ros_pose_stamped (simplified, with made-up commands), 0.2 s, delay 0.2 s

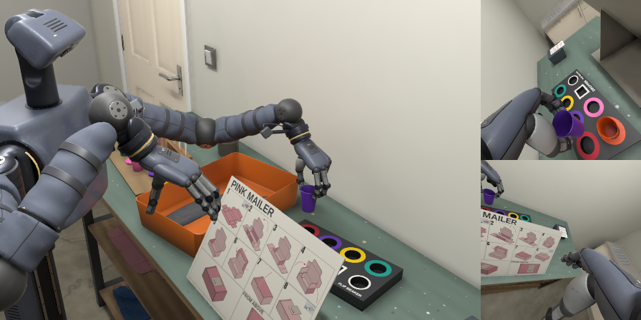R 460 -200 1273, 0 0 -100, 97 26 0, 96, tips 15 -12 123, 21 106 124, 4 106 125, -13 107 122, -28 104 102. L 632 277 1071, 0 0 -100, -83 56 0, 40, tips 15 -18 124, 24 -73 125, 6 -72 126, -10 -43 56, -22 -42 51. Base. Camera 796 -971 1783, -25 86 -44, 96 27 -2
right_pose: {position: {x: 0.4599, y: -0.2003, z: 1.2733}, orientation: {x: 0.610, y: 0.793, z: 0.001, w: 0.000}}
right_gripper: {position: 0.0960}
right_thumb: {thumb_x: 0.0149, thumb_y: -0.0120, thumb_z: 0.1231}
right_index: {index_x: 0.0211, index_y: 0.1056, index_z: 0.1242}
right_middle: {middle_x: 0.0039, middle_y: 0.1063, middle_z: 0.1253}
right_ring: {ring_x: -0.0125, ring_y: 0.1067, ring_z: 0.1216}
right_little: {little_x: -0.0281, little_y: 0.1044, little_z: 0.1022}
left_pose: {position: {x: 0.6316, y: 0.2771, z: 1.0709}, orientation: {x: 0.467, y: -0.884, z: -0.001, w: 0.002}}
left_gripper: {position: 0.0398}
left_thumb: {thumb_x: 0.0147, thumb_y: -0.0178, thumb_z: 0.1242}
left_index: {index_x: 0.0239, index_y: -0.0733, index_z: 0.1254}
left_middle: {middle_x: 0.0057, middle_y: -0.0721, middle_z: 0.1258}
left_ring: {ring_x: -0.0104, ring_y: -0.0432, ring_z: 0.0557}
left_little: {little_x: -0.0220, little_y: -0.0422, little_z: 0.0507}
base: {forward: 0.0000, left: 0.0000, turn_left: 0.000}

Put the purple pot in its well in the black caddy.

right_pose: {position: {x: 0.4593, y: -0.2001, z: 1.2736}, orientation: {x: 0.611, y: 0.792, z: 0.001, w: 0.000}}
left_pose: {position: {x: 0.6900, y: 0.2665, z: 1.0168}, orientation: {x: 0.536, y: -0.844, z: 0.001, w: -0.002}}
left_gripper: {position: 0.0250}
left_thumb: {thumb_x: 0.0152, thumb_y: -0.0300, thumb_z: 0.1222}
left_index: {index_x: 0.0235, index_y: -0.0674, index_z: 0.1245}
left_middle: {middle_x: 0.0064, middle_y: -0.0664, middle_z: 0.1235}
left_ring: {ring_x: -0.0107, ring_y: -0.0435, ring_z: 0.0555}
left_little: {little_x: -0.0213, little_y: -0.0414, little_z: 0.0513}
